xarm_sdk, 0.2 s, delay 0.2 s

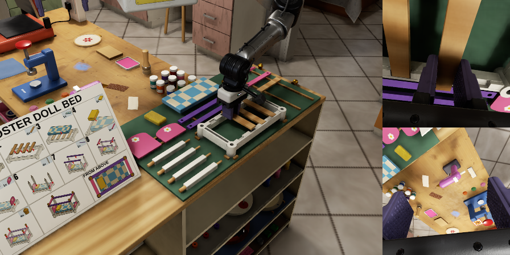R 490 -373 475, 0 0 -100, 0 -100 0, 94. L 548 89 74, 0 0 -100, 40 -91 0, 23. Base. Camera 1442 -395 817, -73 28 -63, 35 94 1
right.set_servo_cartesian([489.6, -372.6, 475.4, 180.0, 0.0, 0.0])
right.set_gripper_position(850)
left.set_servo_cartesian([548.4, 89.1, 73.6, -179.9, 0.0, 23.9])
left.set_gripper_position(206)
base.move(0.0, 0.0, 0.0)

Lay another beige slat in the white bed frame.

right.set_servo_cartesian([489.4, -372.5, 475.7, 179.9, 0.0, 0.0])
left.set_servo_cartesian([548.6, 88.7, 61.0, -179.9, 0.0, 23.8])
left.set_gripper_position(0)
base.move(-0.1, 0.1, 0.0)
